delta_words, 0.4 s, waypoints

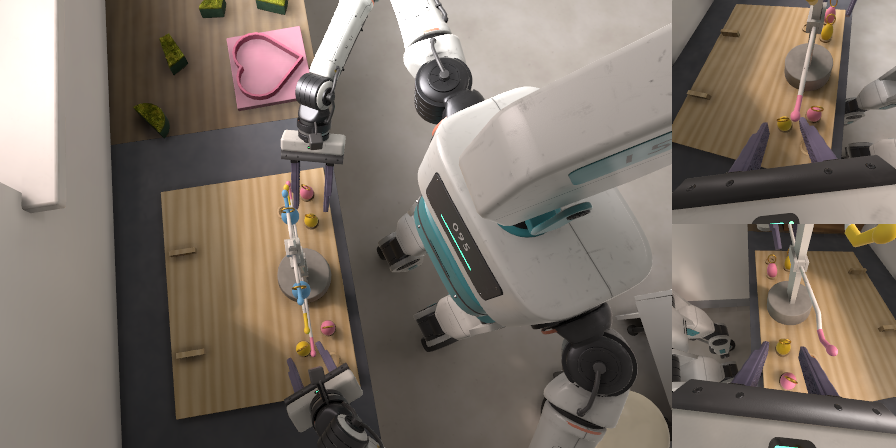R -53 990 321, -6 78 -62, -100 0 9, 56. L -58 987 -12, -27 84 47, 87 0 49, 56. Base. Camera 1915, 0 96 27, 100 0 0

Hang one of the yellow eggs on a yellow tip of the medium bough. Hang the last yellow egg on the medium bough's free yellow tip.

R left 3 down 42 near 26 tipaway 0 L left 12 down 45 away 20 tipaway 0
